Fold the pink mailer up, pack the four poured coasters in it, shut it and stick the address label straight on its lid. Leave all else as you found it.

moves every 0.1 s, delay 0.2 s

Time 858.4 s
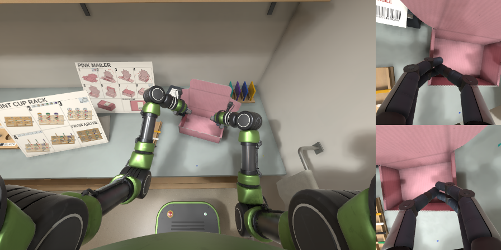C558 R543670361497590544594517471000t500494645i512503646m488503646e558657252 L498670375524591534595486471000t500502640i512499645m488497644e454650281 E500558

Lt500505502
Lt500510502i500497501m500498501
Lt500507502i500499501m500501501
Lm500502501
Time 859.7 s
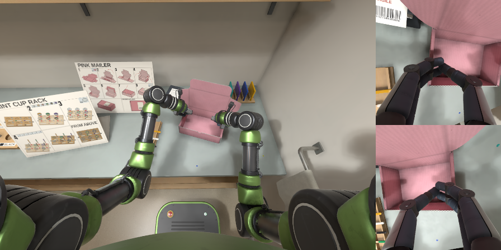C558 R543670361497590544594517471000t500494645i512503646m488503646e558657252 L498670375524591534595486471000t500507640i512503643m488503643e454650281 E500558

R508504489t500480501i500519501m500522501 L491504495500499496500t500522505i500472504m500472504
R509504488502500503500t500481501i500521501m500521501 L490505494500499496500t500525506
R509505488t500488500m500514500 L489505493500500496500t500520505i500477504m500476504
R510505488502500503500 L489505493500500495500m500488501
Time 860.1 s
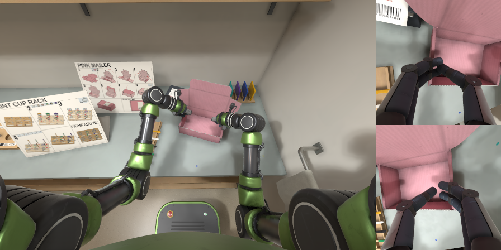C558 R545671359496590544594519471018t500481646i512515647m488516647e558657248 L496671374526590534594483471008t500515642i512490645m488490645e453651279 E500558

R510505488 L489505494500500495500
R510505488502500503500 L489505494500500495500i500498500
R510505488501500503500 L490505493500500495500t500499500
R509506488502500503500 L490505493500500495500
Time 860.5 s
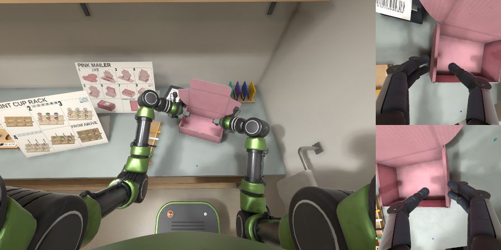C558 R548672355493589546593522471036t500473646i512526647m488526647e558657244 L493673372531589533593479471038t500529645i512473647m488473647e451652276 E500558

R506511493 L494510496m500501500
R502516499 L500516499
R499522504 L504522503
R497524507 L507524504
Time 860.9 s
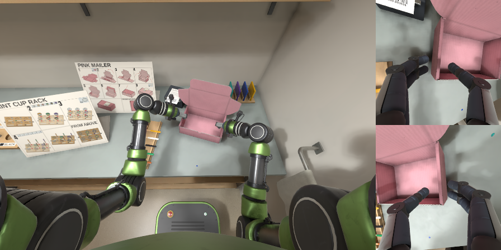C558 R550675353490587548592526472036t500473646i512527647m488526647e557657240 L491675371535588533592474471038t500528645i512473647m488473647e450653274 E500558

R496523507 L508523504
R497519506 L507519503
R498513504 L505513501
hold
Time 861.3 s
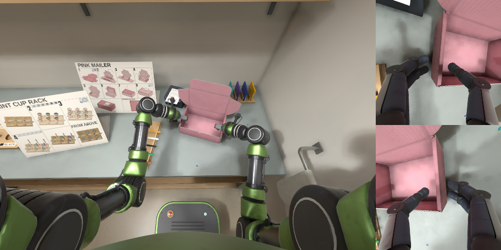C558 R549682355490587547592526472036t500473646i512527647m488526647e557657240 L493682372535588533592474471037t500528645i512473647m488474647e450653274 E500558

L501503499
hold
R499500499
hold
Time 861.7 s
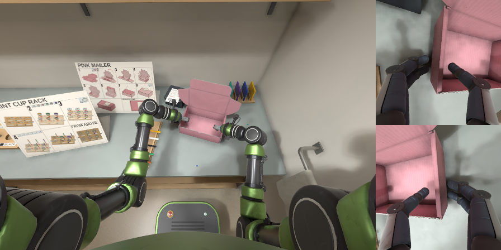C558 R549685356490587548592526472036t500473646i512527647m488526647e557657240 L494685373535588533592474471037t500528645i512473647m488474647e450653274 E500558

Rt500503500i500497500m500497500 Lt500498500i500503499m500502500
Rt500506500i500494500m500495500 Lt500496500i500506499m500505500
Rm500495500 Li500506500
Rt500506500i500494500m500495500 Lt500496500m500505500
Rt500506500i500494500m500495500 Lt500496500i500504500m500505500
